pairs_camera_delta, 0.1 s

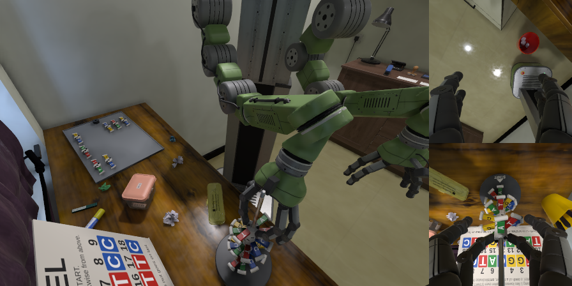R 95 174 428, -31 86 41, 62 51 -60, 91, tips 18 -56 146, 18 50 149, -18 18 146, -18 -17 146. L 467 113 559, -3 78 63, -96 -19 19, 126, tips 18 74 147, 18 -74 147, -18 -74 147, -18 74 147. Base. Camera 579, 3 -78 -63

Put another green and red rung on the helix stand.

R: position x=+0 y=+0 z=+0 rotation rx=+0.1 ry=+0.0 rz=-0.1 grip=+9 thumb thumb_x=+0 thumb_y=-2 thumb_z=+1 index index_x=+0 index_y=+12 index_z=-2 middle middle_x=+0 middle_y=+6 middle_z=+0 ring ring_x=+0 ring_y=-6 ring_z=+0 | L: position x=+0 y=+0 z=+0 rotation rx=-0.1 ry=+0.0 rz=+0.0 | base forward=+0 left=+0 turn_left=+0.0
